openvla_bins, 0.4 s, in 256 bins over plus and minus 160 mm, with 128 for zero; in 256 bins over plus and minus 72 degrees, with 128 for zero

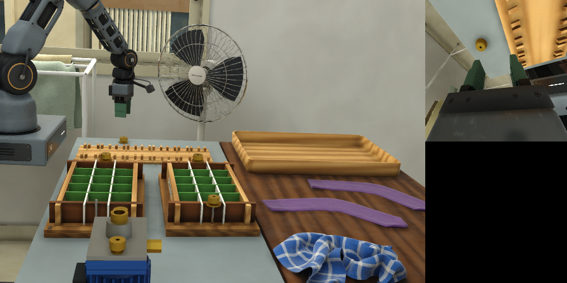R -316 -104 1909, -7 96 27, -9 26 -96, 50. Base. Camera 563, 7 -96 -27

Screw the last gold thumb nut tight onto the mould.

125 149 168 129 113 124 135 128 128 128
